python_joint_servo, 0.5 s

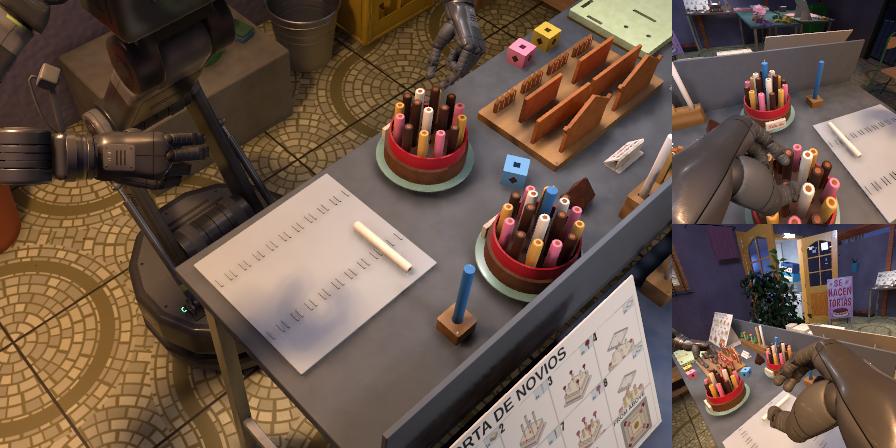R joints 24 64 -4 107 121 -63 5, 411 -247 1157, -15 78 -61, 88 39 28, 24, tips 15 27 124, 23 66 126, 7 66 125, -10 40 66, -21 39 60. L joints 40 75 -49 108 97 -37 25, 451 267 1000, -5 -60 -80, -99 11 -2, 10, tips 15 -29 124, 15 -65 125, 7 -43 67, -10 -41 61, -21 -38 56. Torso joints 355. Base. Camera 1104 -602 1932, -45 42 -79, 68 73 0
right.servo_j([0.414, 1.112, -0.073, 1.860, 2.110, -1.098, 0.085])
right.gripper.move(0.024)
right.move_thumb(0.015, 0.027, 0.124)
right.move_index(0.023, 0.066, 0.126)
right.move_middle(0.007, 0.066, 0.125)
right.move_ring(-0.010, 0.040, 0.066)
right.move_little(-0.021, 0.039, 0.060)
left.servo_j([0.701, 1.314, -0.848, 1.890, 1.688, -0.652, 0.433])
left.gripper.move(0.010)
left.move_thumb(0.015, -0.029, 0.124)
left.move_index(0.015, -0.065, 0.125)
left.move_middle(0.007, -0.043, 0.067)
left.move_ring(-0.010, -0.041, 0.061)
left.move_little(-0.021, -0.038, 0.056)
torso.move(0.355)
base.move(0.000, 0.000, 0.000)

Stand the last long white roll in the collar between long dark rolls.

right.move_middle(0.007, 0.065, 0.125)
left.servo_j([0.816, 1.157, -0.882, 2.001, 1.316, -0.735, 0.354])
left.gripper.move(0.011)
left.move_thumb(0.015, -0.028, 0.124)
left.move_middle(0.006, -0.044, 0.073)
left.move_ring(-0.010, -0.041, 0.065)
left.move_little(-0.021, -0.039, 0.059)
